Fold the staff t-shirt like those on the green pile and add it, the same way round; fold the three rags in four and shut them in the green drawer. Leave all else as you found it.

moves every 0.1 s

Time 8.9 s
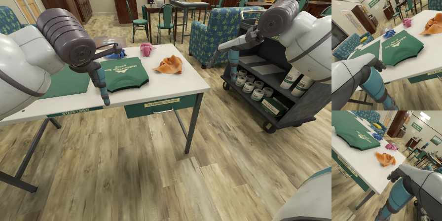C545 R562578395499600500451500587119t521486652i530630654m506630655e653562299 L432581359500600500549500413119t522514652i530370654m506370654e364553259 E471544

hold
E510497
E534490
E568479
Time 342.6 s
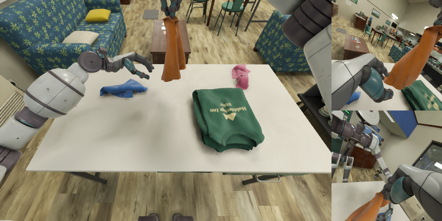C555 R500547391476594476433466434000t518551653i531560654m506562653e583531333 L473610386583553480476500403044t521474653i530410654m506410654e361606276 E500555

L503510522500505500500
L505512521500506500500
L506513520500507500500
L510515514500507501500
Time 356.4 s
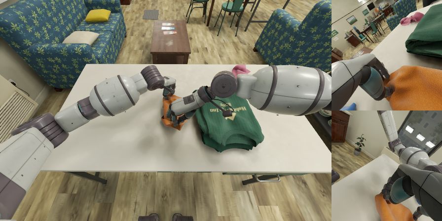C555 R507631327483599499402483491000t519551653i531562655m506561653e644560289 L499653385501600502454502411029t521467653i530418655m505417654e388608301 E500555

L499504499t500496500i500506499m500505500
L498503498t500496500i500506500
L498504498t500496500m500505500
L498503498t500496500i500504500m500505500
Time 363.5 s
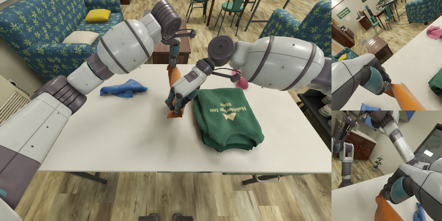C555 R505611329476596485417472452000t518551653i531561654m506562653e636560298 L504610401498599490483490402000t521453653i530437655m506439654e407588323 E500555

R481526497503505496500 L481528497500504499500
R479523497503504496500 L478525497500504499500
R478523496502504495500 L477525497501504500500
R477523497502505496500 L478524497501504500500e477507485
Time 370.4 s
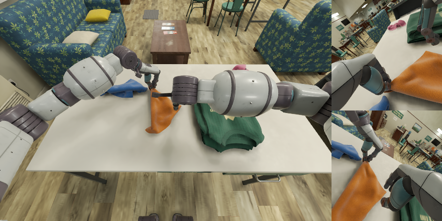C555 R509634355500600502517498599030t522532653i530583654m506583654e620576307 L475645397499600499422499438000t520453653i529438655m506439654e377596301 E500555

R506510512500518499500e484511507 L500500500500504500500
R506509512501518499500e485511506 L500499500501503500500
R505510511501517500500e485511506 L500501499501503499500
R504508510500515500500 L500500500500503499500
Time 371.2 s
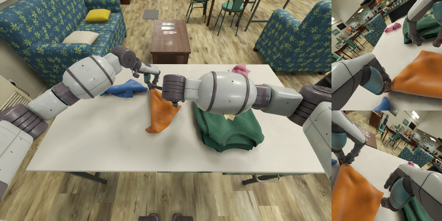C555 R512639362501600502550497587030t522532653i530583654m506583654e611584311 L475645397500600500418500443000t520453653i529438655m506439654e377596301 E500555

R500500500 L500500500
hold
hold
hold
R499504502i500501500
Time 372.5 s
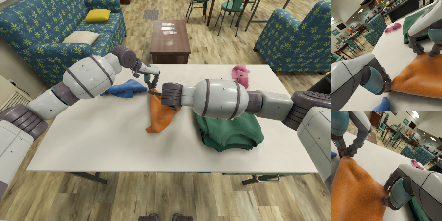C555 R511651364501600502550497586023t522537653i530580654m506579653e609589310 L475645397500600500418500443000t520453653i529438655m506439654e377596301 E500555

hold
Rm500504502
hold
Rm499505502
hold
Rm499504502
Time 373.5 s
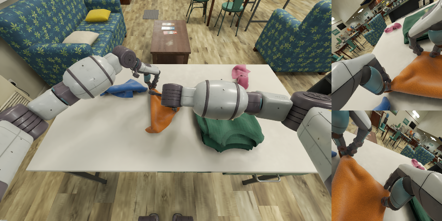C555 R511652364501600502550498586027t521534653i530582655m506582655e609589310 L475645397500600500418500443000t520453653i529438655m506439654e377596301 E500555

R500503500
R500503500
R500504500
R500503500t501501500i500497500m500498500
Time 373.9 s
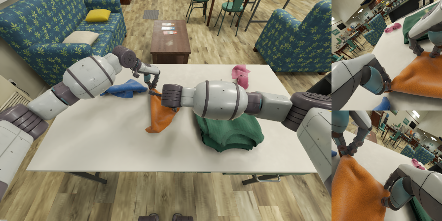C555 R511652365501600502550498587026t521535653i530582655m505582654e609589309 L475645397500600500418500443000t520453653i529438655m506439654e377596302 E500555

R500503499500501499500t501504500i500494500m500495500
R499503498
R499503498t500504500i500494500m500495500
R499503498t500504500i500494500m500495500
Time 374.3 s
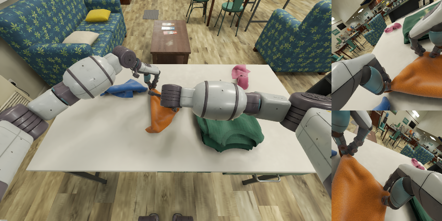C555 R511652364501600502551498586017t521538653i530576655m505577654e608590310 L475645397500600500418500443000t520453653i529438655m506439654e377596301 E500555

R499503498i500494500m500495500
R499503498t500504500i500493499m500495500
R499503497t500504501i500493500m500494500
R499503497t500504500m500494499
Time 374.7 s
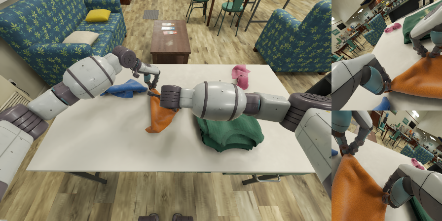C555 R510652363501600502551498586007t521542653i530568655m505571655e608590310 L475645397500600500418500443000t520453653i529438655m506439654e377596301 E500555

R499503497t500504500i500494500m501494500
R499503498t500505500i500493499m501494500
R499503498t500505500m500494500
Rt500501500i500496499m500493499
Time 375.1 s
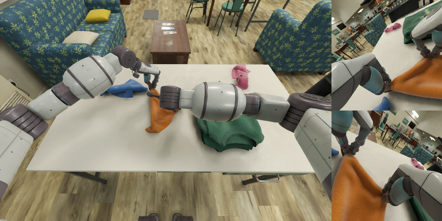C555 R510652362501600502551497586001t521545654i530565656m506567656e608591310 L475645397500600500418500443000t520453653i530438655m506439654e377596301 E500555

Rt501507498i500493498m500496498
Rt501514496i499488496m501494497
R500503500t502520493i499485494m501493495
Rt502521493i499485494
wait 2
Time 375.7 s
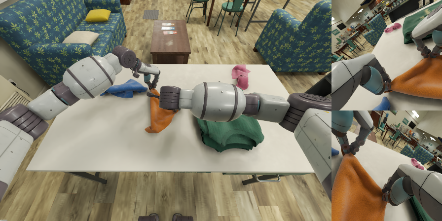C555 R510652362502600502551497586000t521545654i532564655m506566655e608591310 L475645397500600500418500443000t520453653i530438655m506439654e377596301 E500555

R499497500
R499492500
R498486501
R498482500
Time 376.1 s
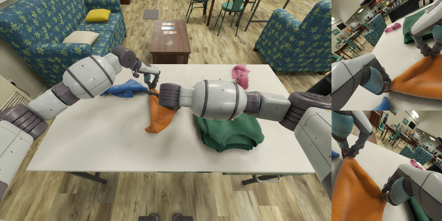C555 R509648362502600502551497586000t521545654i532563655m506563654e608590310 L475645397500600500418500443000t520453653i530438655m506439654e377596301 E500555

R497479500
R497479500e499490506
R498482500e499490506
R498485500e499492505
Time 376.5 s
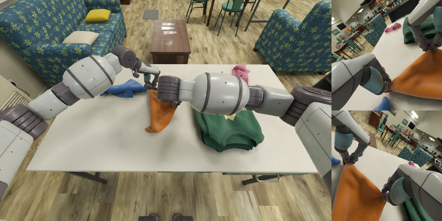C555 R508640362502600502551497586000t521545654i532563655m506563654e607586312 L475645397500600500418500443000t520453653i530438655m506439654e377596301 E500555

R498489500
R499491501
R500495500
hold
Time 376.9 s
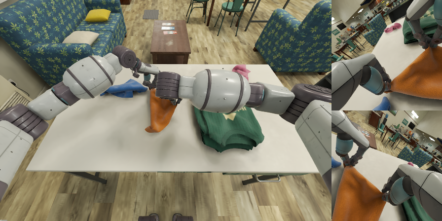C555 R508636362502600502551497586000t521545654i532563655m506563654e607585313 L475645397500600500418500443000t520453653i530438655m506439654e377596301 E500555

hold
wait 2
R500495499500498500500 L498492498501499499500
R500488498501496500500 L497482496501497499500
R500480496502494500500 L494472493501496499500
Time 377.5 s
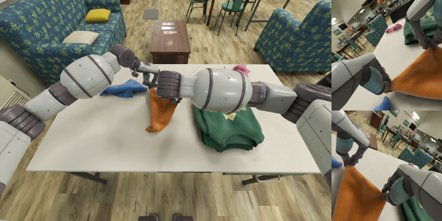C555 R508634361502600503548497588000t521545654i532563655m506563654e608583313 L475641396501600501419501442000t520453653i530438655m506439654e375595300 E500555

R499477494502492499500 L493466490502495498500
R499475495501492499500e508484502 L492464489502494498500
R499474495501492499500e508482502 L491465488501494498500
R499473496502492500500e509483501 L489465488501495498500
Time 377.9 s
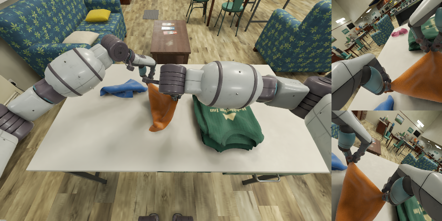C555 R508624359502600506538494592000t521546654i532563655m506563654e611577314 L471626392503600504424505435000t520453653i529438655m506439654e368591297 E500555

R499474496502491500500e509485500 L489467486502495497500
R499473496502491499500m500495498e508484501 L488467485502494497500
R499471496502491499500e507483501 L488467484502493498500
R497471495502492500500e507484501 L487467483502492498500
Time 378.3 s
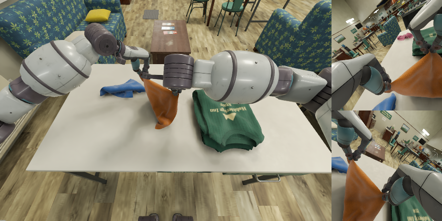C555 R507611358502600509525490596000t521546654i532563655m506563654e614570314 L467611385507600507430510429000t520453653i529438655m506439654e360587292 E500555

R496471496503492500500e505485501 L485470481502491498500
R494472496504491499500e504485501 L484471480503490497500
R493471496504491499500e503484502 L484472479503490497500
R492472496504492500500e502485502 L483473479503491498500
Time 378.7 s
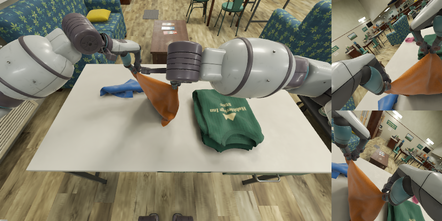C555 R505599356502599515512485598000t521546654i532563655m506563654e616564315 L460599377509599513442516420000t521453653i529438655m506439654e352582284 E500555

R492472497504492500500e501486503 L483475478503491498500
R492472498504491500500e503485502 L482474478503490498500
R492474499504490500500 L482475477503490498500
R491474500505488500500 L483473478504489498500
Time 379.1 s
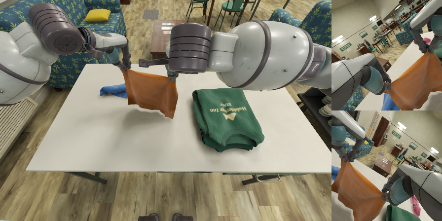C555 R501587355499598521499479598000t521546654i532563655m506563654e617557315 L453587368510598520455522414000t521453653i529438655m506439654e344576275 E500555

R490475500505486501500 L484476477504488498500
R490478501505487501500 L485479478504488498500
R491481502505488501500e508490495 L487482481504490498500
R493486503504491501500 L490487486503493499500
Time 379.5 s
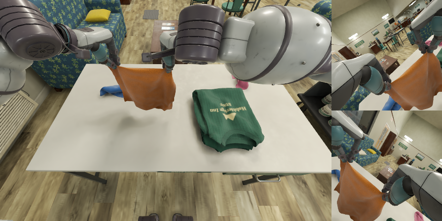C555 R497577356494596528481471594000t521546654i532563655m506563654e620553314 L446578359509596528470529409000t521453654i529438655m506439654e337571267 E500555

R495491503502494501500 L492491491502495500500
R497497502501497501500 L496496496501497500500
R499499501
hold
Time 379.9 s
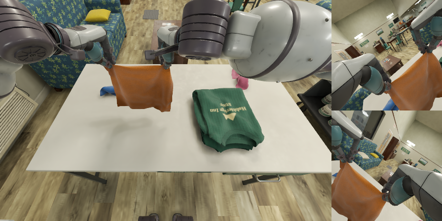C555 R495575357492595530476469592000t521546654i532563655m506563654e621552313 L444575357508595531475532408000t521453654i529438655m506439654e336570265 E500555

hold
hold
hold
hold
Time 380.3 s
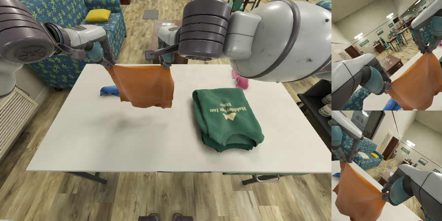C555 R495575357492595530476469592000t521546654i532563655m506563654e621552313 L444575357508595530475531408000t521453654i529438655m506439654e336570265 E500555

hold
hold
hold
hold
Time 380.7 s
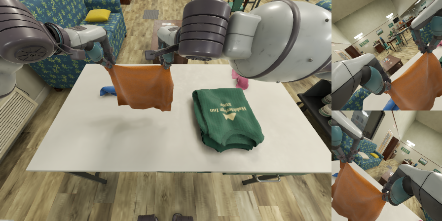C555 R495575357492595530476469592000t521546654i532563655m506563654e621552313 L444575357508595530475531408000t521453654i529438655m506439654e336570265 E500555

hold
B496501500
B486503500
B472506500
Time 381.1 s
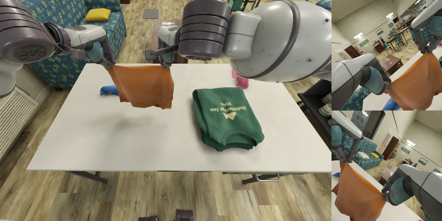C555 R495575356492595529476469592000t521546654i532563655m506563654e621552312 L444576356508595530475531408000t521453654i529438655m506439654e336569263 E500555

B458509500
B448511500
B443512500
B442512499
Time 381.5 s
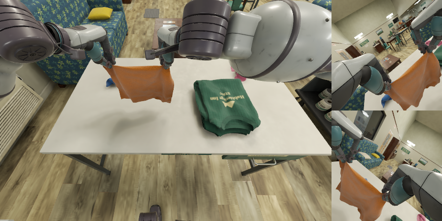C555 R495575357492595530476469592000t521546654i532563655m506563654e621552314 L444575357508595530475531408000t521453654i529438655m506439654e336570266 E500555

B447511499
B456509500
B468507500
B483504500
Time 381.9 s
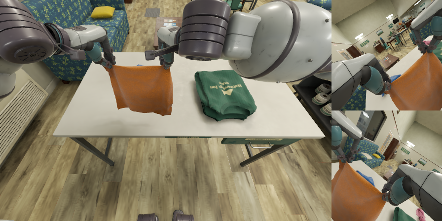C555 R495574357492595530476468592000t521546654i532563655m506563654e621552315 L444575357508595531475532409000t521453654i529438655m506439654e336570266 E500555

hold
hold
hold
hold
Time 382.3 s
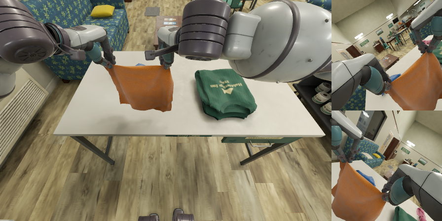C555 R495575357492595530476469592000t521546654i532563655m506563654e621552312 L444575356508595530475531408000t521453654i529438655m506439654e336570264 E500555

hold
hold
hold
hold
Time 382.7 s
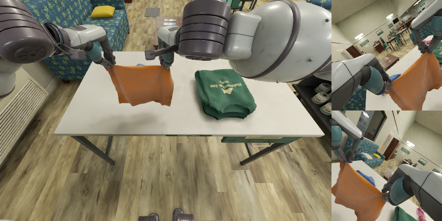C555 R495575357492595530476469592000t521546654i532563655m506563654e621552314 L444575357508595530475532408000t521453654i529438655m506439654e336570265 E500555

hold
hold
hold
hold
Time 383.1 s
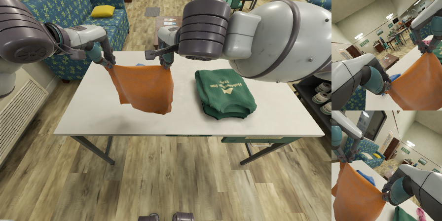C555 R495575357492595530476469592000t521546654i532563655m506563654e621552313 L444575357508595530475531408000t521453654i529438655m506439654e336570265 E500555

hold
hold
hold
R500507501 L500507501
